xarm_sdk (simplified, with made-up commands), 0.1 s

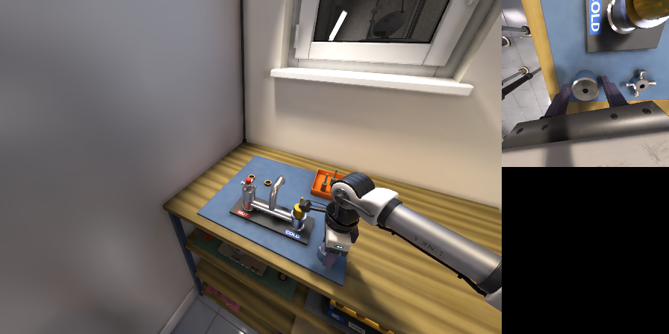R 589 -111 37, 0 0 -100, 100 -6 0, 58. Base. Camera 255 22 526, 79 20 -58, 25 -97 0
arm.set_servo_cartesian([589.2, -111.0, 37.4, 179.8, 0.3, 86.5])
arm.set_gripper_position(452)
base.move(0.0, 0.0, 0.0)

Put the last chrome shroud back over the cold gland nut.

arm.set_servo_cartesian([589.2, -111.1, 37.5, 179.8, 0.3, 86.5])
arm.set_gripper_position(143)
base.move(-0.1, 0.0, 0.0)
